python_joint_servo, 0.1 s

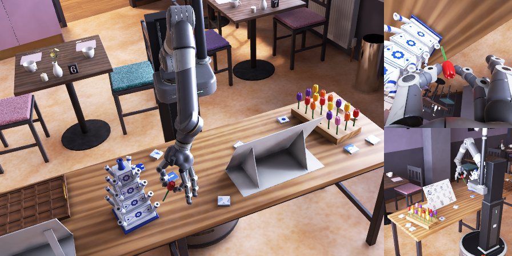R joints -7 38 -12 103 -37 40 -44, 635 -132 214, 11 -38 -92, 63 74 -23, 23, tips 0 -25 175, 30 95 176, 0 22 177, -30 100 175. Torso joints 816. Base. Camera 1730 -144 1296, -79 9 -60, 19 98 -10
arm.servo_j([-0.120, 0.658, -0.214, 1.806, -0.642, 0.704, -0.760])
arm.gripper.move(0.023)
arm.move_thumb(0.000, -0.025, 0.175)
arm.move_index(0.030, 0.095, 0.176)
arm.move_middle(0.000, 0.022, 0.177)
arm.move_ring(-0.030, 0.100, 0.175)
torso.move(0.816)
base.move(0.000, 0.000, 0.000)

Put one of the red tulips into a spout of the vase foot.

arm.servo_j([-0.178, 0.680, -0.274, 1.829, -0.698, 0.675, -0.687])
arm.gripper.move(0.008)
arm.move_thumb(0.000, -0.016, 0.172)
arm.move_index(0.030, 0.095, 0.177)
arm.move_middle(0.000, 0.009, 0.173)
